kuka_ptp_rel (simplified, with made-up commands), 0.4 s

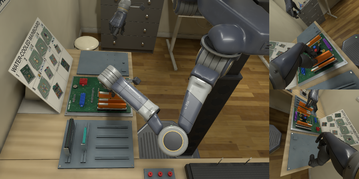R joints 90 90 -101 106 118 -55 -57, 384 -305 162, 0 0 -100, 50 87 0, 32, tips 15 15 109, 16 80 109, 6 44 74, -10 40 66, -21 39 60. L joints 51 55 -83 99 83 -75 -48, 409 86 107, 0 0 -100, 0 100 0, 0, tips 15 -40 124, 24 -54 126, 6 -55 125, -10 -43 56, -22 -42 51. Torso joints 609. Base. Camera 424 746 825, -12 -69 -72, -99 6 10

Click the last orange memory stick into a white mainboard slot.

R: GRIP(32.0)
L: PTP_REL {A1 -17.71, A2 0.64, A3 2.01, A4 -4.26, A5 -5.67, A6 6.66, A7 11.77}
